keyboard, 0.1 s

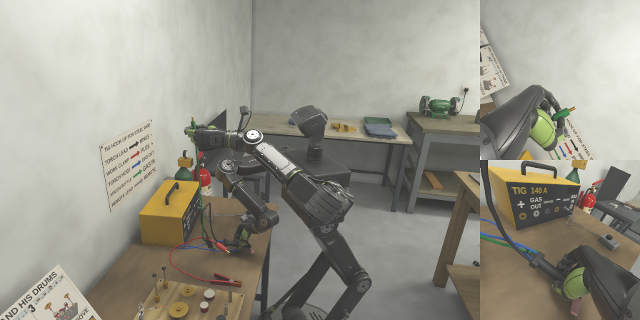R -3 894 1187, -38 91 -15, -37 0 93, 13, tips 15 32 124, 21 61 125, 5 60 125, -13 60 121, -27 59 109. L -163 319 1062, -66 -4 75, 75 0 66, 2, tips 18 -34 106, 18 -56 109, 7 -45 62, -10 -43 56, -22 -42 51. Base. Camera 947, 0 38 92, 100 -1 0

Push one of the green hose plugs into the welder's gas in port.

R> x13 L> d2 r9 w4 j1 x2
